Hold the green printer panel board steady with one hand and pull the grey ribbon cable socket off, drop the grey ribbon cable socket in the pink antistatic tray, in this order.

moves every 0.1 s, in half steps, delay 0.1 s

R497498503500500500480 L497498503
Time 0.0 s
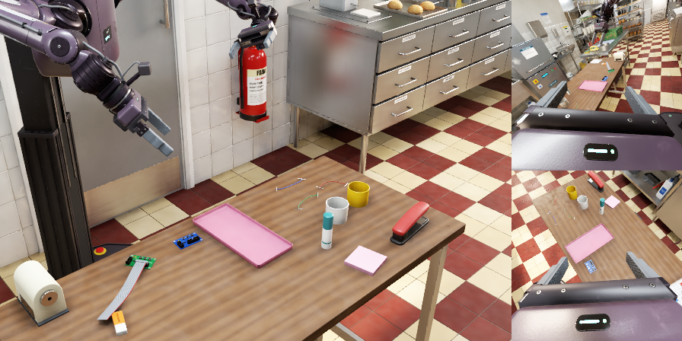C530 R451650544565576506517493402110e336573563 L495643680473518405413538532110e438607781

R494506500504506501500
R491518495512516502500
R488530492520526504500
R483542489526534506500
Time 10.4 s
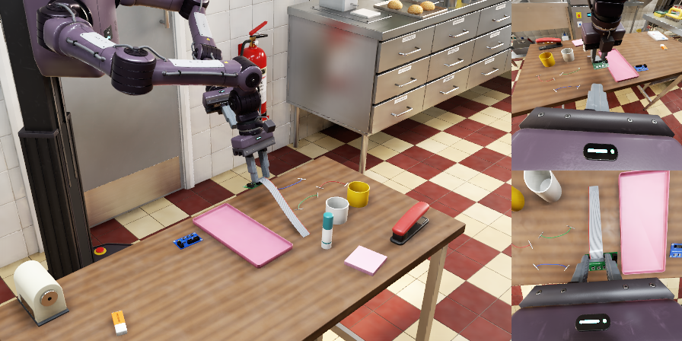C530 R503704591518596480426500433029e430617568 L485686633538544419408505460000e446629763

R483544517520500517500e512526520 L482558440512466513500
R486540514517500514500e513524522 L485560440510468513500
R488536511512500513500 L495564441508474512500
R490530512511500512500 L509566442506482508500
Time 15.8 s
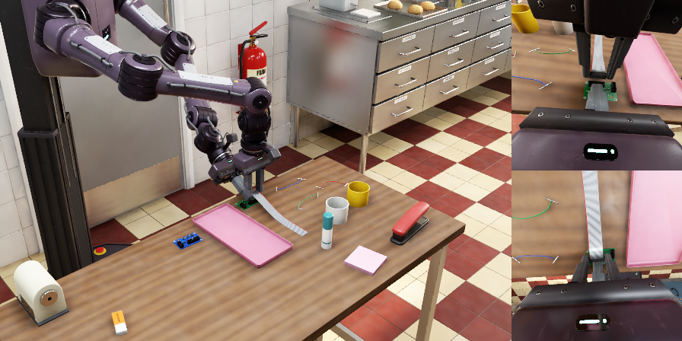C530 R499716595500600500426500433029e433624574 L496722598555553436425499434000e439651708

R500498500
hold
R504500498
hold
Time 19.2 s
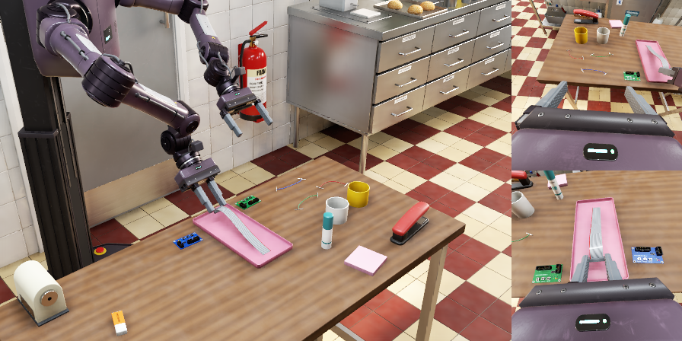C530 R475716575552563443427500432029e418619557 L500692646553557438424500435110e446632762

R496518505500498500514
R497508503500500500511
hold
hold
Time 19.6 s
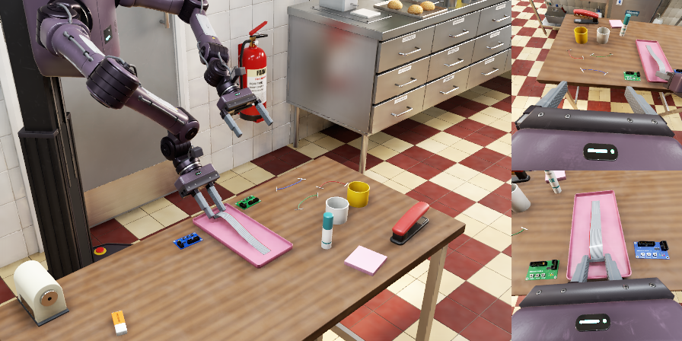C530 R475720575552563443427500432029e419621559 L501692645553557438424500435110e446632762

hold
hold
hold
hold
hold
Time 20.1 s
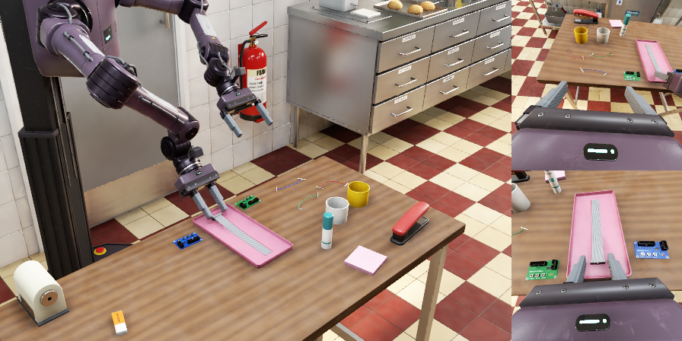C530 R475720575552563443427500432040e419621559 L501692645553557438424500435110e446632762

hold
R495498503
hold
hold
hold
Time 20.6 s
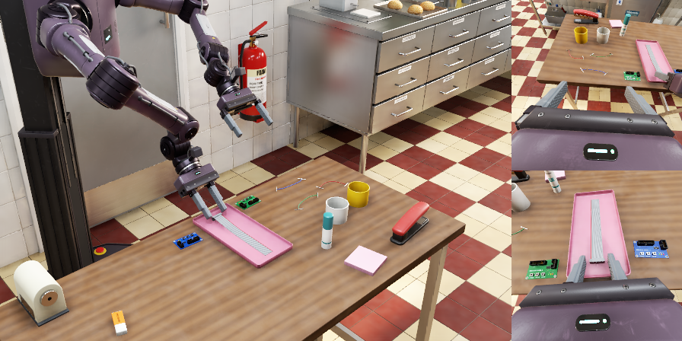C530 R474720575552563443427500432040e419621559 L501692645553557438424500435110e446632762

R499476502
R500456503
R512450513505500504500
R529456525512500510500
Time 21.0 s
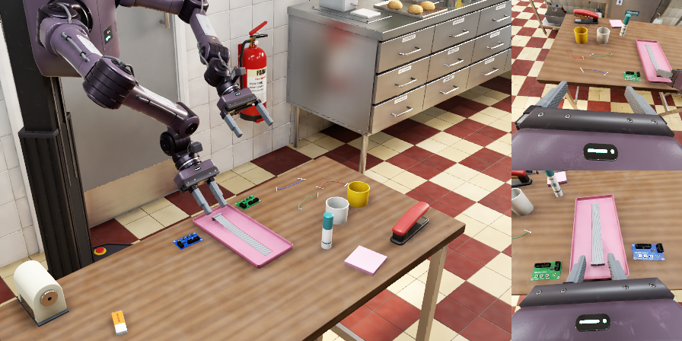C530 R475716576552564443427500432040e417620557 L501692645553557438424500435110e446632762

R549470539519500518500
R561488552523500522500
R563500553523502522500
R560504550522502521500
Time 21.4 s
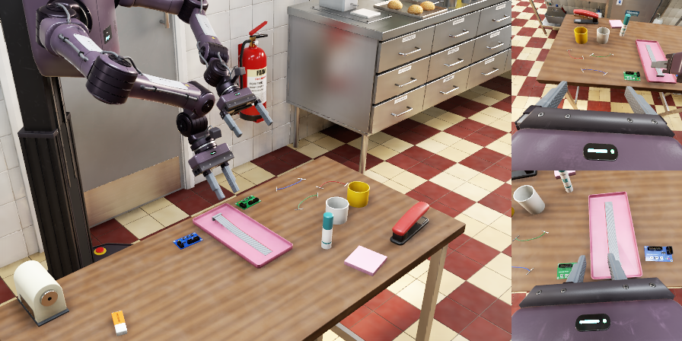C530 R484710583544576453427500432040e421618559 L500692645553557438424500435110e446632762

R549506544521500518500
R539506538518500515500
R526504528512500510500
R519502518508500506500
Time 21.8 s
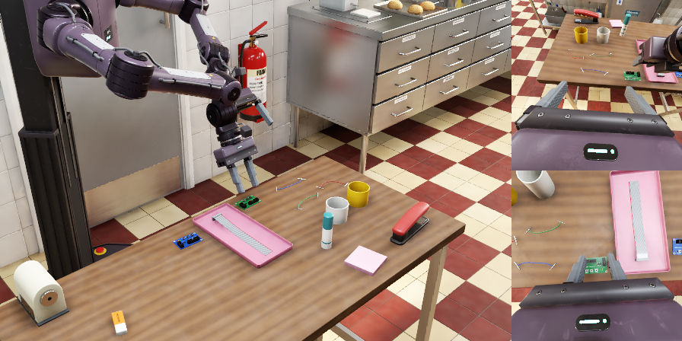C530 R496711593531588465426500433040e428619567 L501692646553557438424500435110e446632762

R509500511
R500500506502500501500
hold
hold
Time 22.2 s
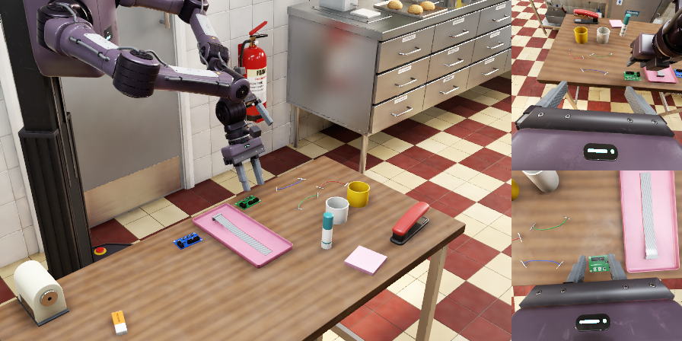C530 R499712595528591469426500433040e431619569 L501692646553557438424500435110e446632762

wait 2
R498498499
hold
R498498499
Re505496504
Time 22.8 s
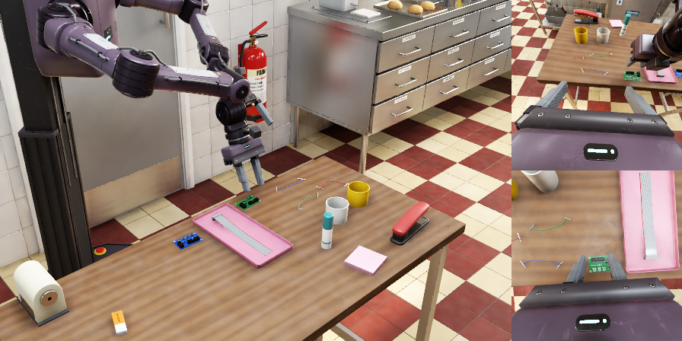C530 R499712595528591469426500433040e430619569 L501692646553557438424500435110e446632762

R497498500
hold
hold
hold
hold
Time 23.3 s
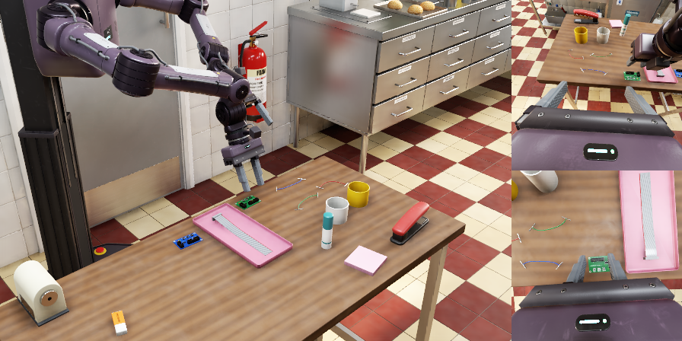C530 R499712595528591469426500433040e431618569 L501692646553557438424500435110e446632762

hold
R497514500
R496528502
R496532502
R499526502
R499522502
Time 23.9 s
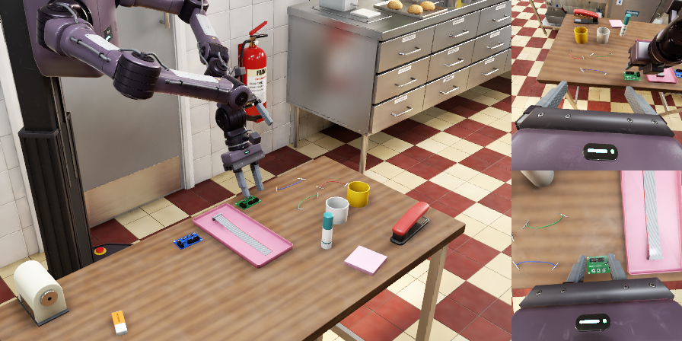C530 R499717595528591469426500433040e431621570 L501692646553557438424500435110e446632762

R498518499
R498514499
R500510500
hold
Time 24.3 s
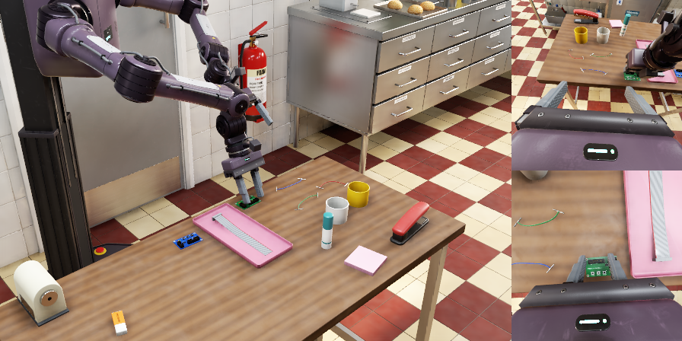C530 R499722595528591469426500433041e431623571 L501692646553557438424500435110e446632762

hold
R497506500501500498460
hold
hold
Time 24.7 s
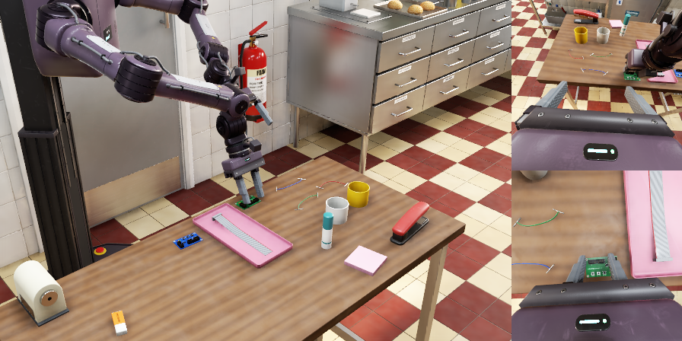C530 R499722595528590468426499433041e431623571 L500692646553557438424500435110e446632762

hold
hold
R499504502
hold
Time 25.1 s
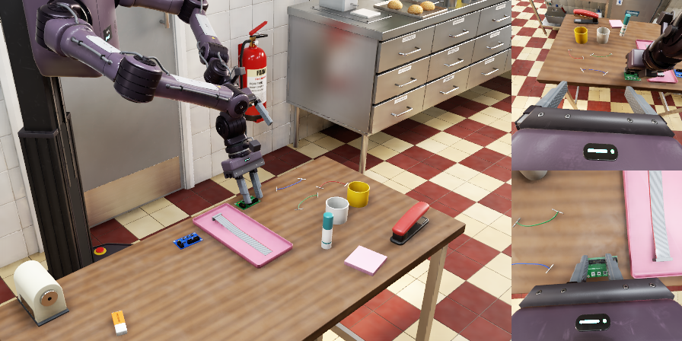C530 R499722594528590468426500433032e431623571 L500692646553557438424500435110e446632761

hold
R497482500
R493458496502502501500
R480438480500508500500
R462436465500514500500
R443456444500524500500e467476462
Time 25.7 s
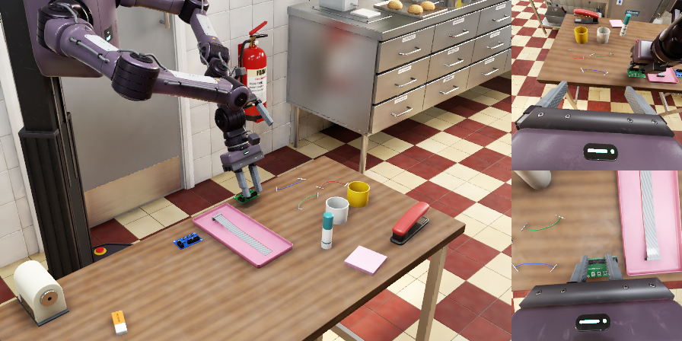C530 R497714593528591468424500435032e429620568 L501692646553557438424500435110e446632762

R429482429500530500500e458484459
R423496424499532502500
R421500423499532502500
R421500423500532500500
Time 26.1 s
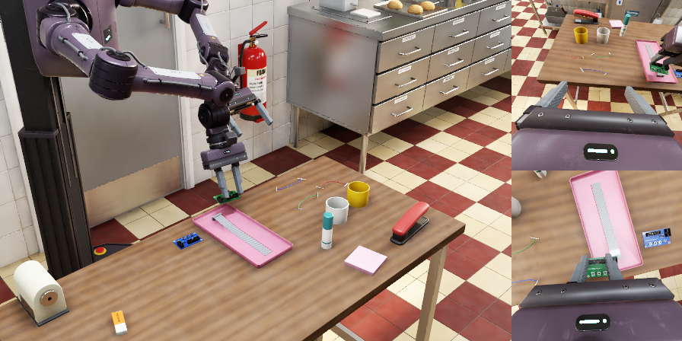C530 R483709578521591463412500452032e419616558 L500692646554557438424500435110e446632762

R423498424500532500500
R421498426499532502500
R421498426499532502500
R421498426500532500500
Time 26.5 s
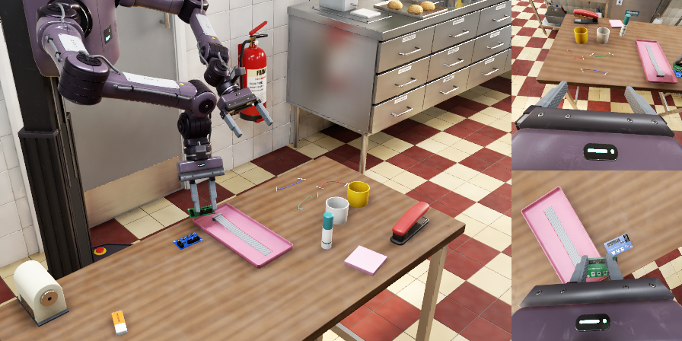C530 R466709561511591459403500475032e405615549 L500692645553557438424500435110e446632762

R423498427500532500500
R423498430500530500500
R425498431499530502500
R429498435499528502500
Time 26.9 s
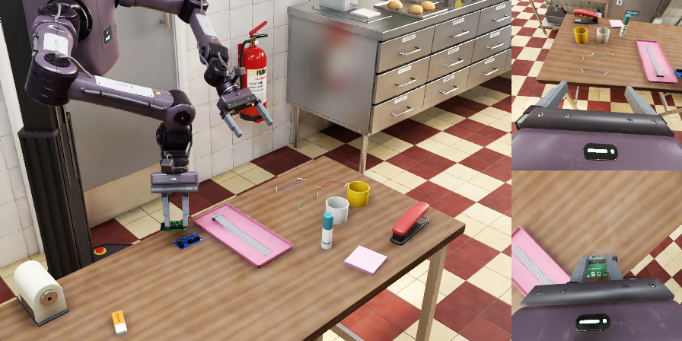C530 R449709544501591458400500499032e389612544 L500692645553557438424500435110e446632762

R437500441500526500500
R446510452500522500500
R457520461500518500500
R469532474500512500500
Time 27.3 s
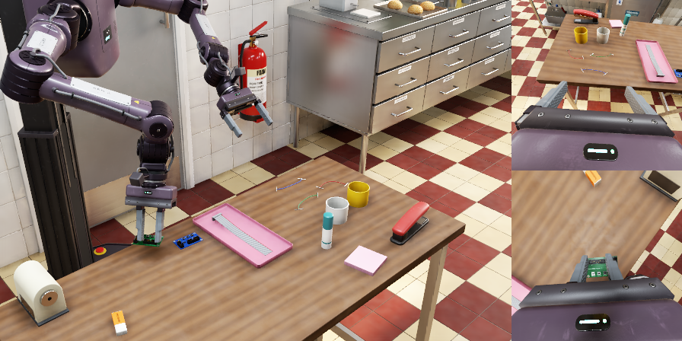C530 R435710531492591459402500519032e379610543 L500692645553557438424500435110e446632762

R482542487
R491538495498502499500
R496530499
R496522502
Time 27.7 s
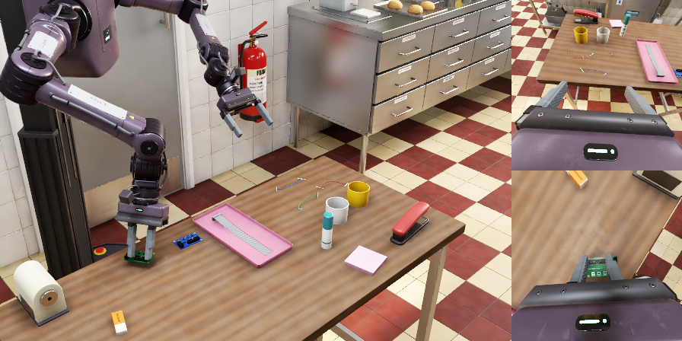C530 R431718526490591459403500524032e379611543 L501692645553557438424500435110e446632762

R497516500500500500514
R499506502500500500508
hold
hold
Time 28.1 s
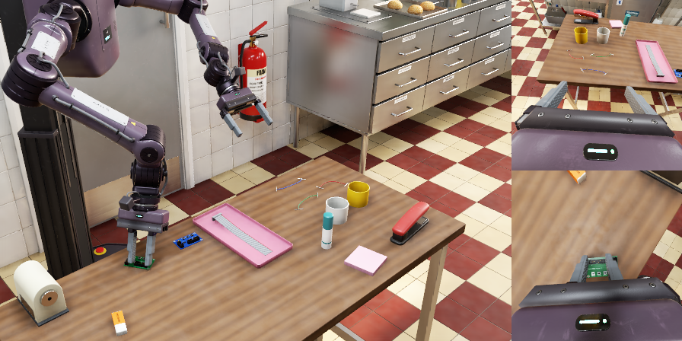C530 R431722526489590459403500525032e381612543 L500692646554557438424500435110e446632762

hold
hold
hold
hold
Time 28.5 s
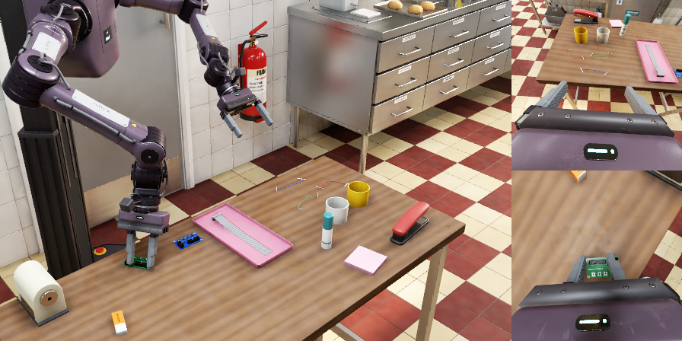C530 R431723526489591459403500525040e381613543 L501692645553558438424500435110e446632762

hold
hold
R499500502
hold
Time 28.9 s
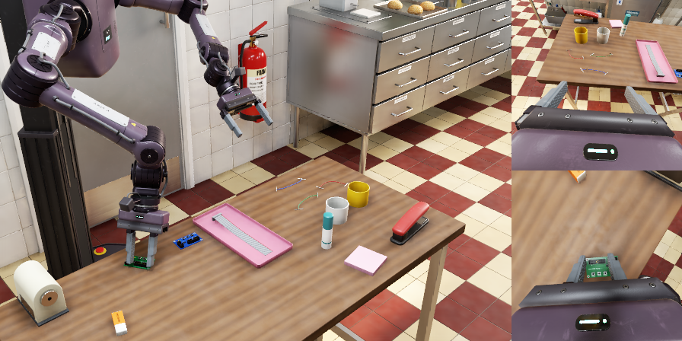C530 R431722526489591459403500525040e381612543 L501692645553557438424500435110e446632762

R497486503
R497466503
R496448505500500500540
R492432509500500500540
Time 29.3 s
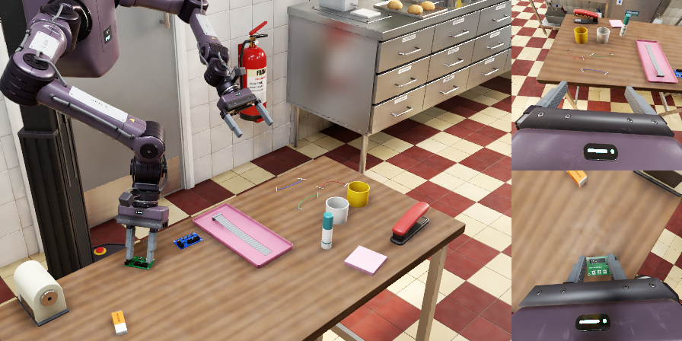C530 R431718526489591459403500525040e379612543 L501692645553557438424500435110e446632762

R491428514500500500540
R489432517500500500540
R489444517500500500540
R491458514500500500540
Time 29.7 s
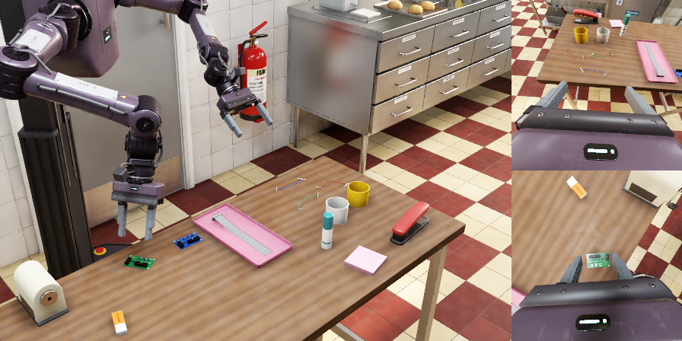C530 R429703529490591459403500524062e372608543 L500692646553557438424500435110e446632762

R494474508499502502540
R496488505
R499496504500500500500
R499498502
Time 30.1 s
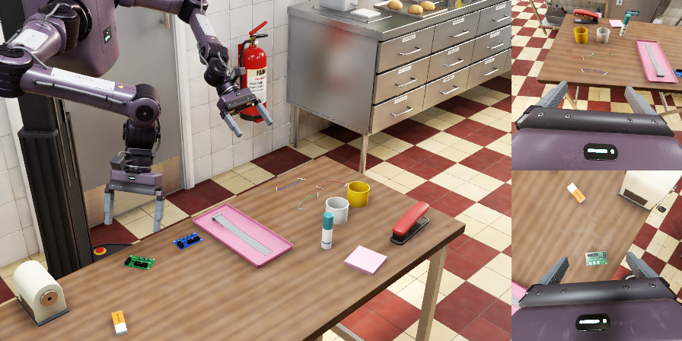C530 R428699530489591459403500525110e370607543 L501692645553557438424500435110e446632762

hold
hold
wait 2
R499498504
hold
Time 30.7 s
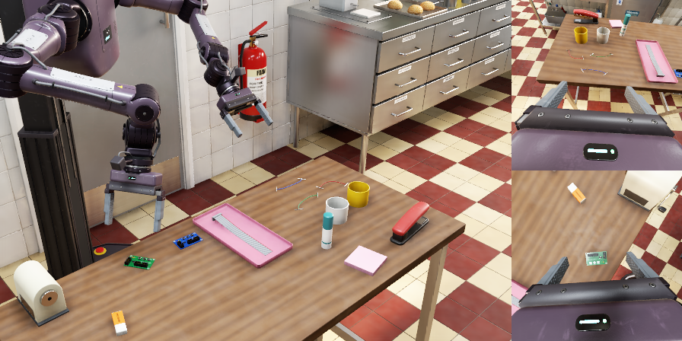C530 R428699530489591459403500525110e370607543 L501692645553557438424500435110e446632762

hold
R497498503
hold
hold
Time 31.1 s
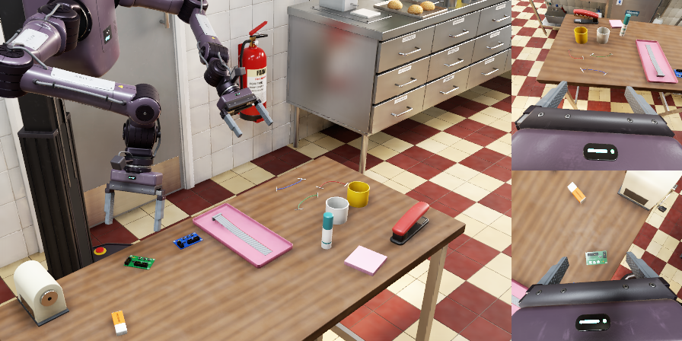C530 R428699531489591459403500525110e370607543 L501692645553557438424500435110e446632762

hold
hold
hold
hold
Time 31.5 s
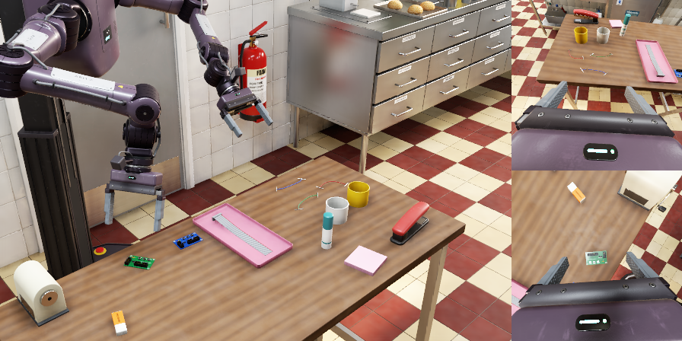C530 R428699531489591459403500525110e370607543 L501692645553557438424500435110e446632762

done
